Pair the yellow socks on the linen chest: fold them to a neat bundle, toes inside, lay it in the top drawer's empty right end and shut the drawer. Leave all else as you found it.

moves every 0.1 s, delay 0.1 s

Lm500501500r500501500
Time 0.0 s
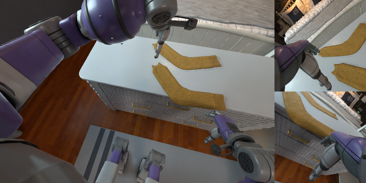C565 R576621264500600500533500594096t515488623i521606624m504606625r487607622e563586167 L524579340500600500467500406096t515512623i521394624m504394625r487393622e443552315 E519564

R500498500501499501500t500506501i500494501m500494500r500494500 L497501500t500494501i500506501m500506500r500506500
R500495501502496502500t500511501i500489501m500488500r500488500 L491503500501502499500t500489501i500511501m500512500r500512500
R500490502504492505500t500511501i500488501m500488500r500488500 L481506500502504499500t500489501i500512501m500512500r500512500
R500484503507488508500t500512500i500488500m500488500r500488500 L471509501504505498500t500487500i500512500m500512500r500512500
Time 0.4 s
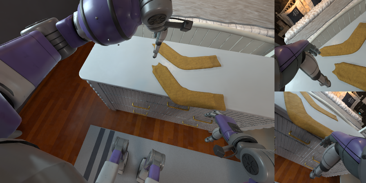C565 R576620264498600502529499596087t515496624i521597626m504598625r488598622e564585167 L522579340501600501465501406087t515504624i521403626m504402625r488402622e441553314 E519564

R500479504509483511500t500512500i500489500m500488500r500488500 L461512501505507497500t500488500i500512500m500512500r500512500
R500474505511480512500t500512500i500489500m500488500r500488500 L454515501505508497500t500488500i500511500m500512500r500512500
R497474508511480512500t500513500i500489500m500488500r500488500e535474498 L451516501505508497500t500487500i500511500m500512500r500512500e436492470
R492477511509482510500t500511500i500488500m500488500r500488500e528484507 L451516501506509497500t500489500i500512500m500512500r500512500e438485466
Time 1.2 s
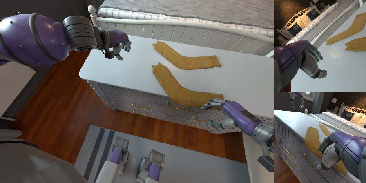C565 R566603275471595514483480596039t515519624i521574626m504573625r488575622e590571169 L483592342512598517445520419036t515479624i521428626m504428625r488428622e395546291 E519564

R455500532497493493500t500508499i500495499m500497499e500532556 L470510502503505497500t500498499i500504499
R453500533498493492500t500502500i500499500m500499500e491534563 L479507501503504498500t500490498i500506499m500504499
R454499532498494492500t500506499i500497499m500498499e483531564 L489503500t500499500i500499500m500501500
R453498532498494492500t500499500i500502500m500501500e476526567 Lm500499500
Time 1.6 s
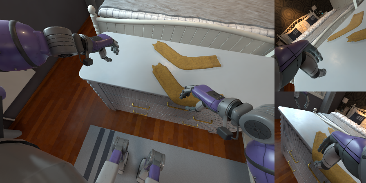C565 R547603288481598508471487595033t515523624i521570625m504571625r488573622e591583193 L471596343516597520439526425027t515473623i521433625m504431625r488429622e385536281 E519564

R453499532498493492500e471520567
R453499532497493492500e468513564 Li500499500m500499500
R456499530498493492500
R462499526499494493500
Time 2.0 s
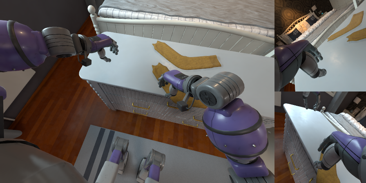C565 R528603302493600502460495592034t515522624i521572625m504572625r488573622e579592222 L471596343516597520440526425032t515476624i521430625m504429625r488429622e384536280 E519564

R471500519499496495500 L500501500
R481500513499497497500
R490500507
hold
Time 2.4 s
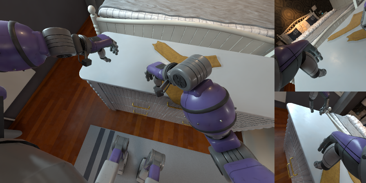C565 R517603310500600500455500589034t515522624i521572625m504572625r488573622e569592238 L471596343516597520440526425032t515476624i521430625m504430625r488429622e384536280 E519564

R499500500500500500500
hold
hold
B500498501
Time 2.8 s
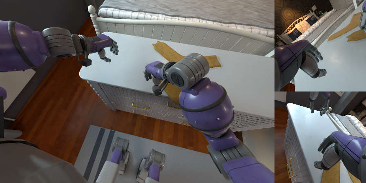C565 R516603310500600500455500589034t515522624i521572625m504572625r488573622e568592239 L471596343516597520440526425032t515476624i521430625m504430625r488429622e384536281 E519564

B501494502
B501487504
B502481506
B503476508
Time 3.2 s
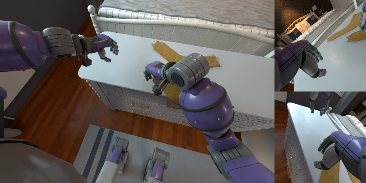C564 R515601311500600500453500588034t515522624i521572625m504572625r488573622e568590241 L469595343516597520441526423032t515476624i521430625m504430625r488429622e383534280 E519564

B503471509
B503468510
B504466510
B504465511
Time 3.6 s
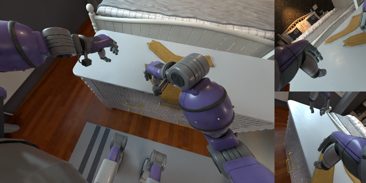C564 R521601312500600500453500588034t515522624i521572625m504572625r488573622e575589242 L475594343516597521441526423032t515476624i521430625m504430625r488429622e390533279 E519564

B504466511
B504468510
B503471509
B503474509
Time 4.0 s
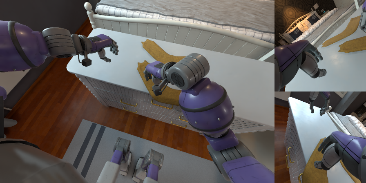C564 R519602311500600500454500589034t515522624i521572625m504572625r488573622e570590241 L473595343516597520440526424032t515476624i521430625m504430625r488429622e386534281 E519564

B502478507
B502484505
B501490503
hold
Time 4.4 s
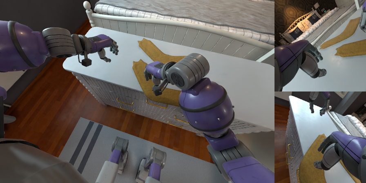C565 R513602307500600500454500589034t515522624i521572625m504572625r488573622e565591236 L468595340516597520440526425032t515476624i521430625m504430625r488429622e381535278 E519564

hold
hold
hold
hold
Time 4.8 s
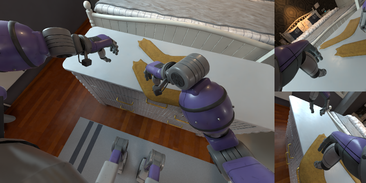C565 R513602307500600500455500589034t515522624i521572625m504572625r488573622e566591236 L468595340516597520440526425032t515476624i521430625m504430625r488429622e382535278 E519564

E497499
E480491
E454479
E432470
E430469
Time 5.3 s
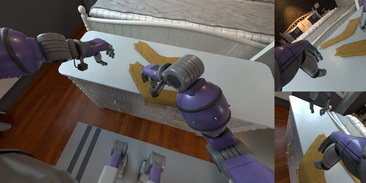C564 R510602308500600500451500587034t515522624i521572625m504572625r488573622e565591239 L463595338515597521443526422032t515476624i521430625m504430625r488429622e380535273 E515562

E449477
hold
hold
hold
